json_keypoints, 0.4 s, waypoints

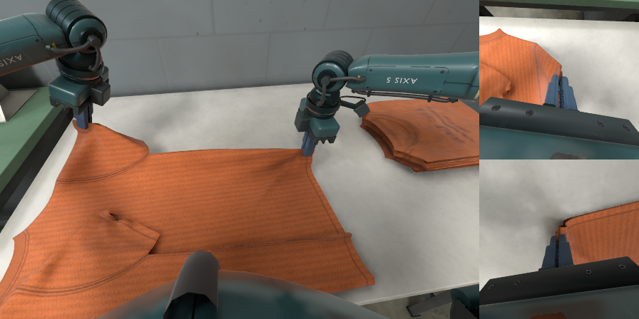R 495 -244 866, 5 0 -100, -100 0 -5, 3. L 557 264 966, 12 42 -90, 97 -24 1, 5. Base. Head -9 46. Camera 109 -12 1259, 69 -10 -72, -15 -99 0
{"right": {"points": [489.4, -244.0, 986.1, 507.1, -243.8, 866.8, 483.8, -243.8, 865.6]}, "left": {"points": [542.8, 214.0, 1074.7, 568.6, 260.9, 966.6, 544.8, 266.9, 966.3]}, "base": [0.0, 0.0, 0.000], "head": [-0.150, 0.800]}

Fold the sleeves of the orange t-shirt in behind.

{"right": {"points": [470.7, -244.5, 993.7, 488.5, -244.4, 874.6, 468.5, -244.4, 873.3]}, "left": {"points": [498.7, 208.4, 1094.9, 520.7, 261.6, 989.0, 497.4, 264.9, 988.4]}, "base": [-0.1, 0.0, 0.000], "head": [-0.148, 0.802]}
